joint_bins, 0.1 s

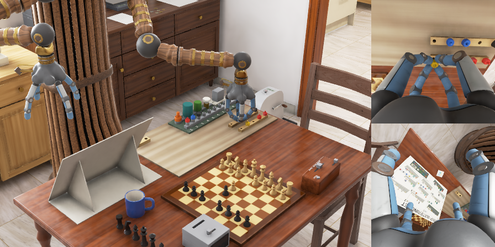R joints 96 78 -90 129 81 -97 -58, 450 -498 1089, 0 0 -100, 0 100 0, 195, tips 0 -110 179, 109 0 179, 0 109 179, -109 0 179. L joints -38 54 87 79 -54 -86 -84, 731 288 826, 0 0 -100, -73 69 0, 15, tips 0 20 176, 15 1 175, 0 -15 175, -19 -2 175. Torso joints 443. Base. Camera 2087 -1456 2042, -61 62 -49, 72 70 -1

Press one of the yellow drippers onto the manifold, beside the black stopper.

128 128 129 128 129 128 128 255 128 128 128 128 128 128 128 128 128 128 128 128 115 126 135 146 130 123 128 1 128 126 128 126 129 126 128 130 126 130 128 126 127 128 128 128
